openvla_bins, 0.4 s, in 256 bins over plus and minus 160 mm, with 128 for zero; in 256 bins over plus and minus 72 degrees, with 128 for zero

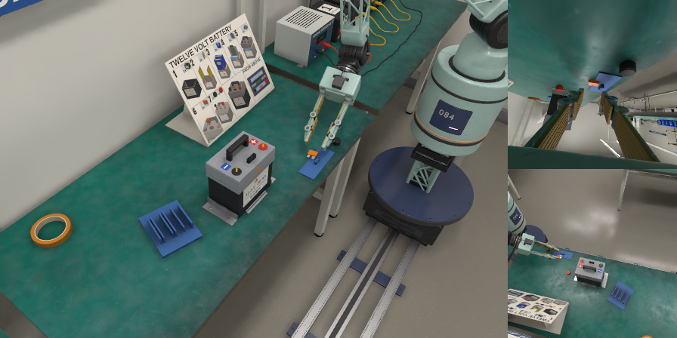R 205 -96 1317, -40 90 -18, 89 34 -29, 46. Base. Camera 932, 3 -69 -72

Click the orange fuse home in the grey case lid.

127 139 139 128 128 128 66 128 128 128
